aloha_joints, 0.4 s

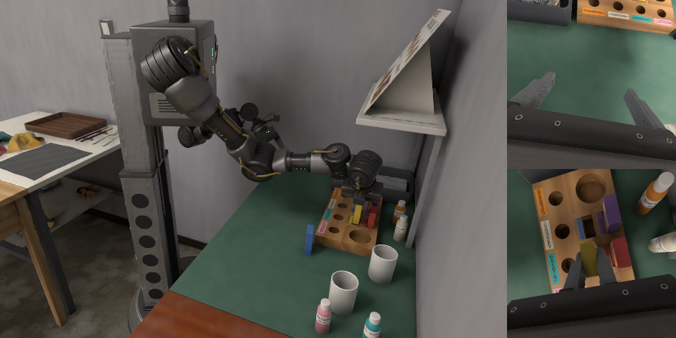R joints 34 -15 23 79 23 -103 -103, 619 -193 94, 19 47 -86, 92 -39 -1, 18. L joints -13 2 -35 136 39 -81 -40, 374 87 123, 55 -35 -75, -53 -85 0, 110. Torso joints 797. Base. Camera 287 -1082 668, -1 89 -45, 100 1 1
[-0.225, 0.044, -0.614, 2.374, 0.675, -1.411, -0.692, 1.00, 0.588, -0.262, 0.403, 1.387, 0.404, -1.804, -1.794, 0.17, 0.797, 0.000, 0.000, 0.000]

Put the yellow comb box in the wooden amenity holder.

[-0.224, 0.042, -0.618, 2.373, 0.695, -1.409, -0.710, 1.00, 0.592, -0.251, 0.370, 1.355, 0.543, -1.789, -1.903, 0.13, 0.798, 0.000, 0.000, 0.000]
